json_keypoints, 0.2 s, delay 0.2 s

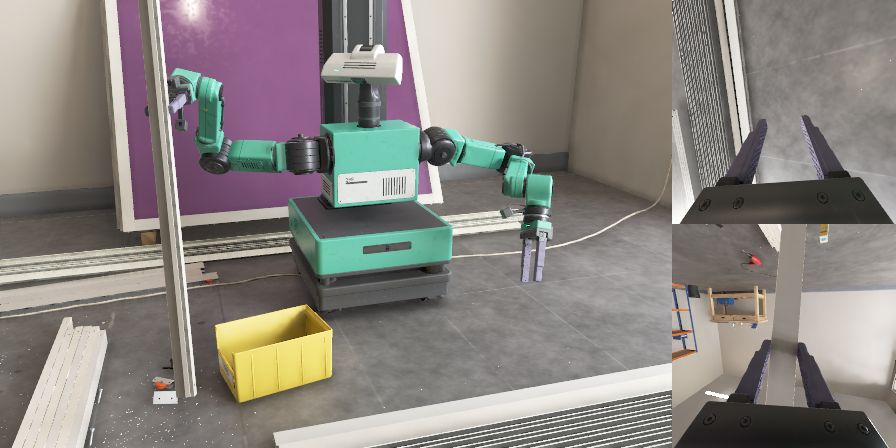R 363 -552 622, 96 -25 -13, 26 96 8, 38. L 456 295 177, 39 -26 -88, -91 0 -41, 50. Camera 1699 -517 791, -92 23 -31, 25 97 -2
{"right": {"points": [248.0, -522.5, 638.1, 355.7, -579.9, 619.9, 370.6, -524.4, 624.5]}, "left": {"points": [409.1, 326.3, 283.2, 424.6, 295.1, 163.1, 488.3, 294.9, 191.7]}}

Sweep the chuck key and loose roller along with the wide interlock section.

{"right": {"points": [292.8, -497.6, 661.6, 403.9, -546.0, 643.3, 415.0, -499.0, 653.3]}, "left": {"points": [408.8, 326.4, 283.4, 424.4, 295.0, 163.4, 488.1, 294.8, 192.1]}}
